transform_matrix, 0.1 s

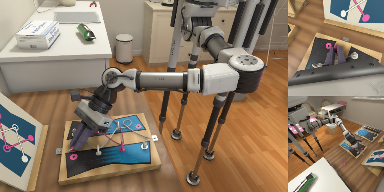R 838 -21 38, 67 -5 -74, -7 -100 1, 11. Base. Camera 1027 369 505, -64 -50 -58, -65 76 6
matrix: 0.735 -0.066 0.675 0.838 -0.045 -0.998 -0.048 -0.021 0.677 0.005 -0.736 0.038; gripper: 0.011
base: 0.000 0.000 0.000

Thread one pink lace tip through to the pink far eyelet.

matrix: 0.744 -0.079 0.664 0.838 -0.066 -0.997 -0.045 -0.021 0.665 -0.010 -0.747 0.039; gripper: 0.000
